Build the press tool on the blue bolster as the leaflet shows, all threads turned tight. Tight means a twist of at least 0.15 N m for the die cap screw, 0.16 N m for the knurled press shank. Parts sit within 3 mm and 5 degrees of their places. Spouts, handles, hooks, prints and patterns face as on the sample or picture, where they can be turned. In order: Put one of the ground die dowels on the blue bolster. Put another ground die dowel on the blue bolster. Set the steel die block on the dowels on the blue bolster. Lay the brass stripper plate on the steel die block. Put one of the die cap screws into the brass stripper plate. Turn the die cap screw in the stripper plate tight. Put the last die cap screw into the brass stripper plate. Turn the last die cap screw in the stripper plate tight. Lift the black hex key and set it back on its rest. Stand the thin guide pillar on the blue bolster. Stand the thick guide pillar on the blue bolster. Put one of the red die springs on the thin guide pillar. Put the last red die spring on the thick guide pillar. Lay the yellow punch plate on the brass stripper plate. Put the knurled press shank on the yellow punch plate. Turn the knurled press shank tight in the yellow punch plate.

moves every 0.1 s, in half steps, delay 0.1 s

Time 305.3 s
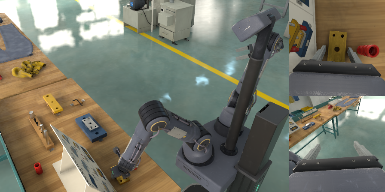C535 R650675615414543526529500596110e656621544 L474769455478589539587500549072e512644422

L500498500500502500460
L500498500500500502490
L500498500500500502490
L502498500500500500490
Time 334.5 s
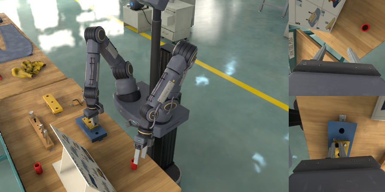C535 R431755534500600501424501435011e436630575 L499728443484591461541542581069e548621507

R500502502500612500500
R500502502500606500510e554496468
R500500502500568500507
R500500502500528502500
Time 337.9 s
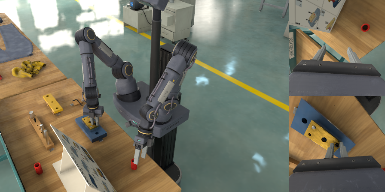C535 R431755534500600500600500497018e421636583 L499728443484591461541542581069e548621507

R500500502500388500500
R500498502500388500500
R500498502500386500500
R500500502500388498500e469526516
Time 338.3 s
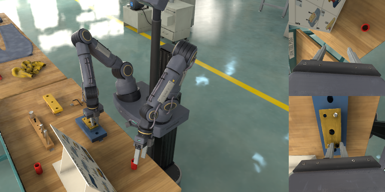C535 R431755534500600500570500571018e415640585 L499728443484591461541542581069e548621507

R500500502500386498500
R500500502500384500500
R502498501500386500500
R502500501500388500500
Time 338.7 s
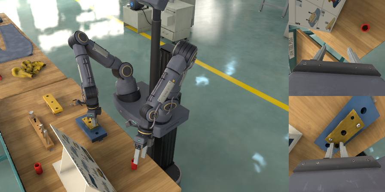C535 R431755534500600500495500600018e409645588 L499728443484591461541542581069e548621507

R500498502500386500500e472528513
R500498502500386500500
R500500502500388500500
R500500502500386500500e472534511
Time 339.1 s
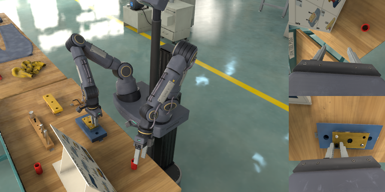C535 R431755534500600501423500564018e404650591 L499728443484591461541542581069e548621507

R502500501500384500500
R500500502500396498500
R500498502500432500500
R500498502500472500500
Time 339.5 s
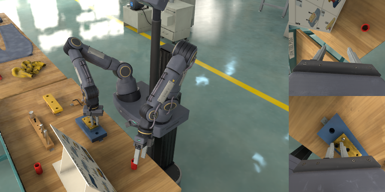C535 R431755534500600500401500490018e399656593 L499728443484591461541542581069e548621507

hold
R502500501500500500482
hold
hold
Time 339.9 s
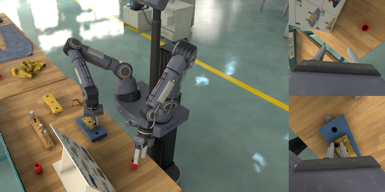C535 R431755534500600500403500477018e398657593 L499728443484591461541542581069e548621507

hold
hold
hold
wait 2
R498498500498546500500e502496500
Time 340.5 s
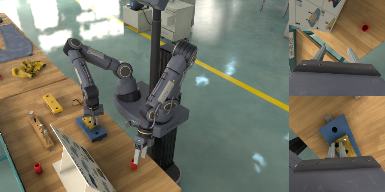C535 R431755534500600501403500477012e398657593 L499728443484591461541542581069e548621507

R498498500498592500500
R498500500500616500500
R498500500500614500500
R498500500500614502500
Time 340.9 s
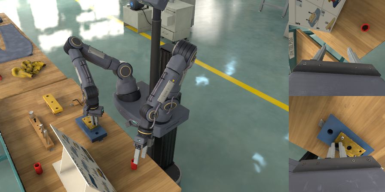C535 R431755534501600500404500529012e400654592 L499728443484591461541542581069e548621507

R498500500500616502500e522476490
R498500500499618502500
R498500500499616502500
R498500500500614502500
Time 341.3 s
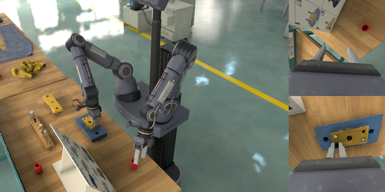C535 R431755534501600500456500590012e405649590 L499728443484591461541542581069e548621507

R498500500500616500500
R500500500500618502500e522478488
R500500500500616502500
R500500500499616502500
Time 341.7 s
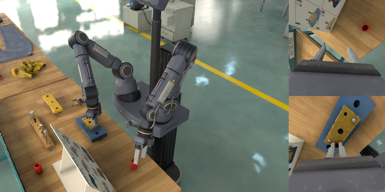C535 R431755534500600501536499593012e410644587 L499728443484591461541542581069e548621507

R500500500499616502500
R500500500500614500500
R500500500500614500500
R500500500498616500500
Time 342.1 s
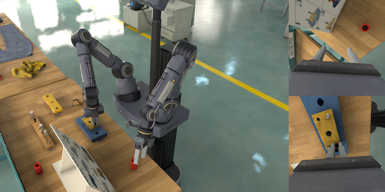C535 R431756534500600501593500537012e416639585 L499728443484591461541542581069e548621507

R500500500499614502500
R500500502500614502500e527484485
R500500502500616500500
R500500502498616500500
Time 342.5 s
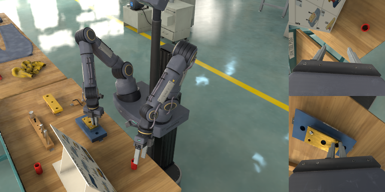C535 R431756534500600501590500457012e422635581 L499728443484591461541542581069e548621507

R500500502499614502500
R500500502500616502500
R500500502500614500500
R500500502500616500500
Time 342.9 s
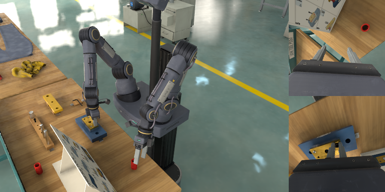C535 R431756534500600500529500404012e429632578 L499728443484591461541542581069e548621507

R500500502500614500500
R500500502500614502500e533492482
R500500502500614502500
R500500502500614500500
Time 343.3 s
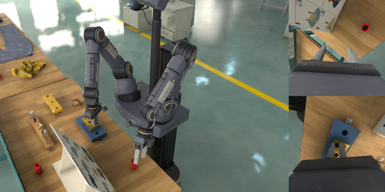C535 R431756534500600500449500414012e436630574 L499728443484591461541542581069e548621507

R500500502500614500500
R500500502500612502500
R500500502500606502510e549496474
R500500502500566500506
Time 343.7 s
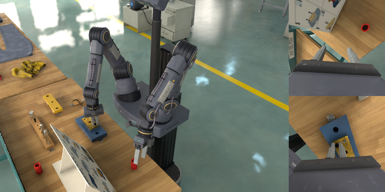C535 R431756534500600500405500470012e445629570 L499728443484591461541542581069e548621507

R500500502498526500500
hold
hold
hold
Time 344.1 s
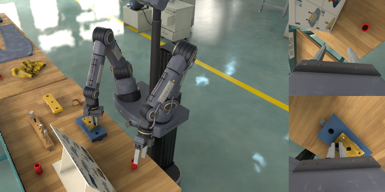C535 R431756534500600500401500510018e448629568 L499728443484591461541542581069e548621507

R500498502
hold
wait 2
R500500502500454500500
R500500502500408500500
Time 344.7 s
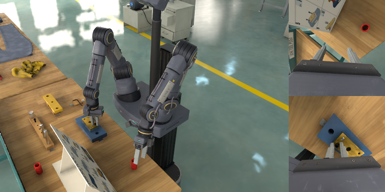C535 R431756534500600500400500510018e448629568 L499728443484591461541542581069e548621507

R499498502500388500500
R500498502500386500500
R500500502500388500500
R500500502500386500500
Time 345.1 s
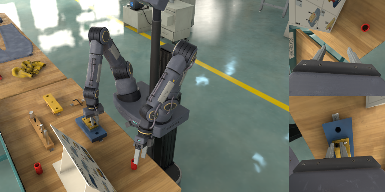C535 R431756534500600500414500450018e442629571 L499728443484591461541542581069e548621507

R501498504500386500500
R501498504500386500500
R500500502500386500500
R500500502500386500500
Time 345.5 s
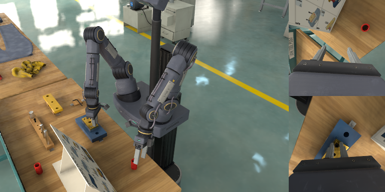C535 R431756534500600500488500401018e434630575 L499728443484591461541542581069e548621507

R500498502502386500500
R500498502502388500500e459516518
R500500502500388500500
R500500502500386498500
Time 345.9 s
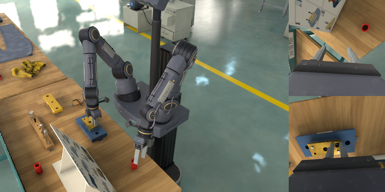C535 R431756534500600501557501418018e427633579 L499728443484591461541542581069e548621507

R502500501500388498500
R500500502500388500500
R500500502500388500500
R500498502500388500500
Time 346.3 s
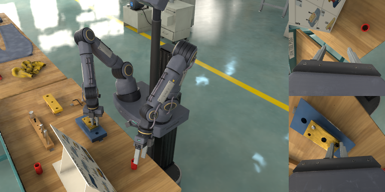C535 R431756534500600500600500497018e420637583 L499728443484591461541542581069e548621507

R500498502500386500500
R500498502500388500500
R502500501500384500500e466526514
R502500501500386500500
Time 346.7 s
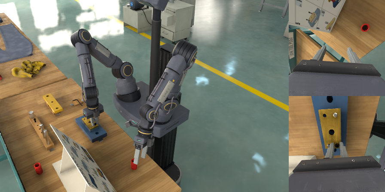C535 R431756534500600500570500571018e414640585 L499728443484591461541542581069e548621507

R500500502500386500500
R500498502500388500500
R500500502500386500500
R500500502500386500500
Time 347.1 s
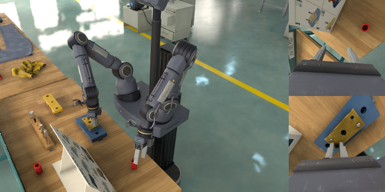C535 R431756534500600500496500600018e408645588 L499728443484591461541542581069e548621507

R500500502500386500500
R500498502500384500500e474530512
R500498502500386500500
R500500502500386500500
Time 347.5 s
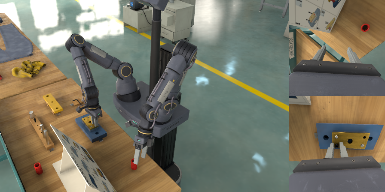C535 R431756534500600500431500572018e403651590 L499728443484591461541542581069e548621507

R502500501500388500500
R502500501500394500500
R500498502500432500500
hold
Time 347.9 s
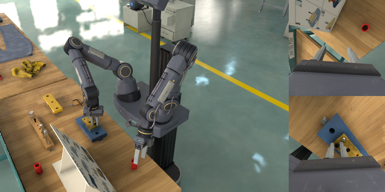C535 R431756534500600500400500490018e399656592 L499728443484591461541542581069e548621507

hold
R500500502500500500482
hold
hold
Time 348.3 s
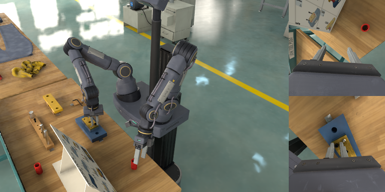C535 R431756534500600500403500478018e399656592 L499728443484591461541542581069e548621507

hold
hold
hold
R500498500500544500500e501496498
R500500500500588500500
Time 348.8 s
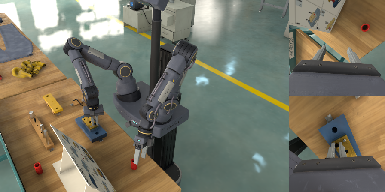C535 R431756534500600500402500480012e399656592 L499728443484591461541542581069e548621507

R500500500500608500500
R498500500500612500500
R498500500498610500500
R498500500499610502500
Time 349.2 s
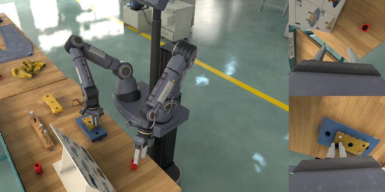C535 R431756534501600500416500554012e402652591 L499728443484591461541542581069e548621507

R498500500500610502500e520480489
R498500500500610502500
R498500500500610502500
R498500500500612502500
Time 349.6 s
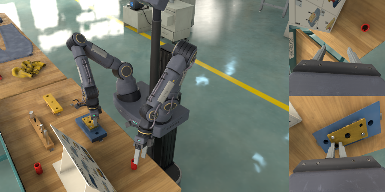C535 R431756534500600500479500598012e406647589 L499728443484591461541542581069e548621507

R498500500500610502500
R498500500500610502500
R498500500500610500500
R499500502500610500500e522482488
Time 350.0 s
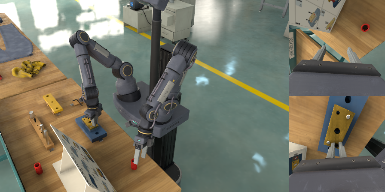C535 R431756534500600500555499584012e411643586 L499728443484591461541542581069e548621507

R499500502500608502500
R499500502500608502500
R499500502500610502500
R499500502500610502500
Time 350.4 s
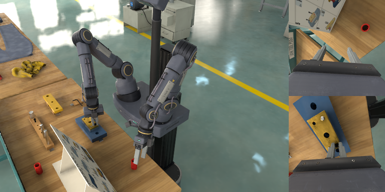C535 R431756534501600500598499520012e417638584 L499728443484591461541542581069e548621507

R499500502500610502500
R500500502500610502500e528486487
R500500502500610502500
R500500502500610502500
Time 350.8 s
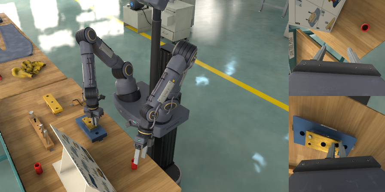C535 R431756534500600500583500444012e423635581 L499728443484591461541542581069e548621507

R500500502499608502500
R500500502500610502500
R500500502500610500500
R500500502500608500500
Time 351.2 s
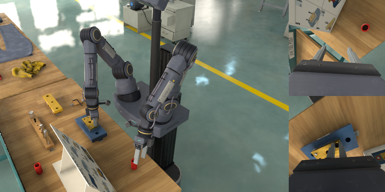C535 R431756534500600500518500402012e430632577 L499728443484591461541542581069e548621507

R500500502500608500500
R500500502500608502500
R500500502500610502500e535494481
R500500502500608502500
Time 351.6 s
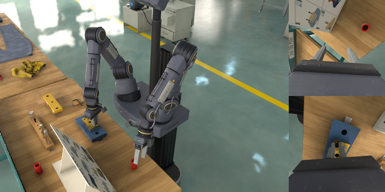C535 R431756534500600500443500418012e437630573 L499728443484591461541542581069e548621507

R500500502498608500500
R500500502498608500500
R500500502500608502500
R500500502500602502510e561500464
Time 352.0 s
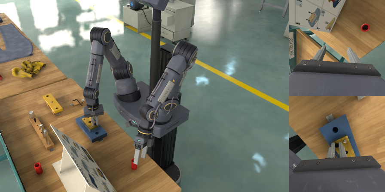C535 R431756534501600500404500473012e445629570 L499728443484591461541542581069e548621507

R500500502500564502506
R500500502500522502500
R500500502500504500500
hold
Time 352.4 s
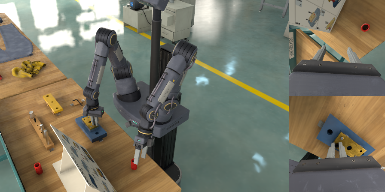C535 R431756534500600500402500521012e453629565 L499728443484591461541542581069e548621507

hold
R500498502
hold
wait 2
R500500502500456500500
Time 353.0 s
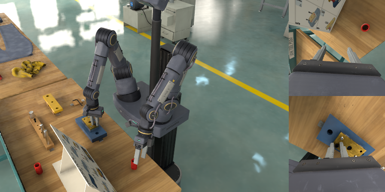C535 R431756534500600500402500521018e453629565 L499728443484591461541542581069e548621507

R500500502500410500500
R499498502500392500500
R500498502500390500500
R500500502500390498500
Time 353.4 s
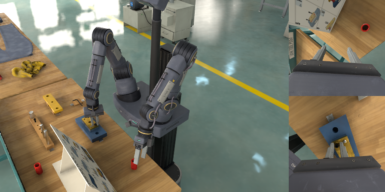C535 R431756534500600501408500462018e448629568 L499728443484591461541542581069e548621507

R500500502500390498500
R499498502500390500500
R500498502500388500500
R500500502500392500500
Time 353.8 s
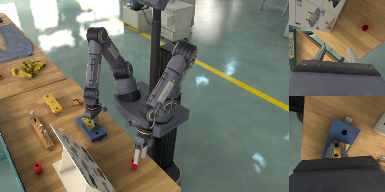C535 R431756534500600500463500407018e440629572 L499728443484591461541542581069e548621507

R500500502500390498500
R501500504500392498500
R500498502500388500500
R500498502500388500500
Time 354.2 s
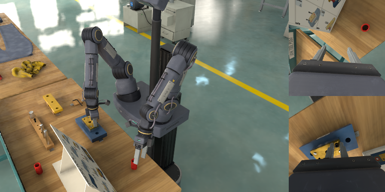C535 R431756534500600500541500409018e432631576 L499728443484591461541542581069e548621507

R500498502500390500500
R500500502500392500500e461516518
R502500501500390500500
R500500502500390500500
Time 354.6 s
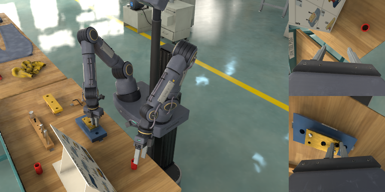C535 R431756534500600500594500466018e425634579 L499728443484591461541542581069e548621507

R500500502500388500500
R501500504500390500500
R502498501500390500500
R500498502500390500500
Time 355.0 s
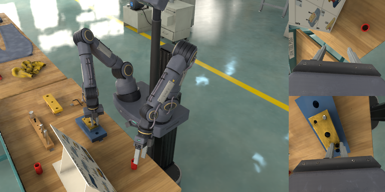C535 R431756534500600500590500545018e419637583 L499728443484591461541542581069e548621507

R500500502500390500500
R500500502500388500500
R500500502500390500500
R500498502500392500500e470526513
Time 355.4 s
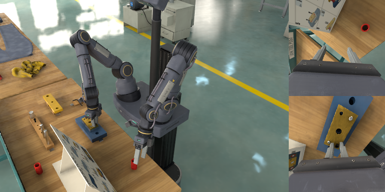C535 R431756534500600500530500595018e413641585 L499728443484591461541542581069e548621507

R500498502500390500500
R500500502500388500500
R502500501500396500500
R502498501500434500500
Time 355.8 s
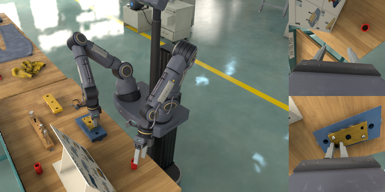C535 R431756534500600500453500588018e407646588 L499728443484591461541542581069e548621507

R500498502500476500500
hold
R500500502500500500482
hold
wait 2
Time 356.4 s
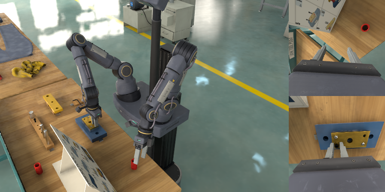C535 R431756534500600500436500577018e406648589 L499728443484591461541542581069e548621507

hold
hold
hold
hold
R500498502500544500500
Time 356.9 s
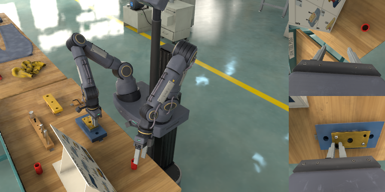C535 R431756534500600500436500577011e406648589 L499728443484591461541542581069e548621507

R500498502500588500500
R500498502500608500500
R500498502500608502500e520482489
R500498502500610502500
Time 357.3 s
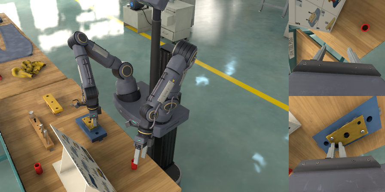C535 R431756534500600500490500599011e409645587 L499728443484591461541542581069e548621507

R500498502500608500500
R502498501500608500500
R502498500500606500500
R500498500500610500500
